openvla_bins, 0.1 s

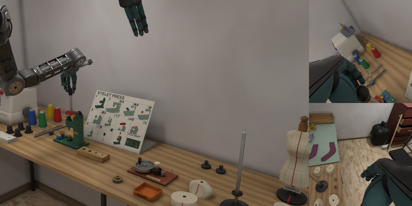R -51 -257 1065, 19 73 65, 34 58 -74, 96, tips 15 -12 123, 21 106 124, 4 106 125, -13 107 122. L -459 -71 1827, -1 96 28, 70 21 -68, 37, tips 15 -21 124, 24 -73 126, 6 -73 125, -10 -40 66. Base. Camera 784, 3 -96 -28

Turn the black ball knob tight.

128 128 128 128 128 128 255 128 128 128 128 128 128 128 128 128 128 128 128 128 128 128 128 128 128 98 128 128 128 128 128 128 128 128 128 128 128 128 128 128 128
